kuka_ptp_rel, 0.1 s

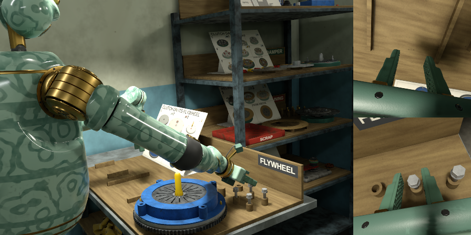R joints 54 24 -70 55 14 -52 -85, 684 -284 82, 78 -24 -58, -30 -96 0, 30. L joints 55 10 -35 71 91 -143 69, 550 152 185, -1 0 -100, 30 95 0, 40. Torso joints 413. Base. Camera -384 -945 577, 72 67 -19, 67 -74 -7

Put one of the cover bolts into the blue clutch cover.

; hold
